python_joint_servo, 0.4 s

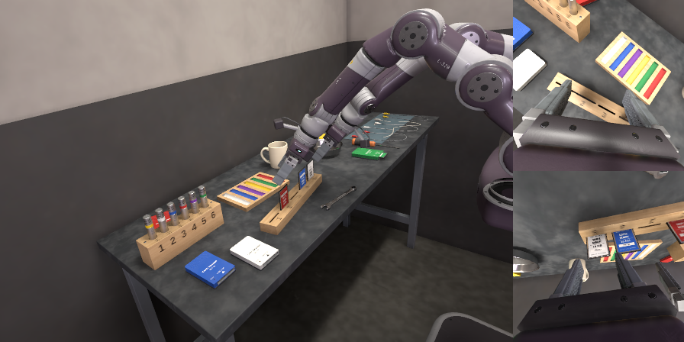R joints -36 36 22 68 -39 23 56, 590 125 129, 60 13 -79, -21 98 1, 59. L joints 8 36 4 96 -55 17 -107, 609 316 134, 51 31 -80, 52 -86 0, 94. Torso joints 685. Base. Camera 47 950 531, 66 -63 -41, -72 -68 -12
right.servo_j([-0.623, 0.635, 0.382, 1.190, -0.680, 0.396, 0.978])
right.gripper.move(0.059)
left.servo_j([0.131, 0.636, 0.063, 1.671, -0.958, 0.295, -1.868])
left.gripper.move(0.094)
torso.move(0.685)
base.move(0.000, 0.000, 0.000)

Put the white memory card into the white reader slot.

right.servo_j([-0.620, 0.653, 0.383, 1.175, -0.685, 0.390, 0.979])
left.servo_j([0.132, 0.638, 0.061, 1.670, -0.955, 0.295, -1.871])
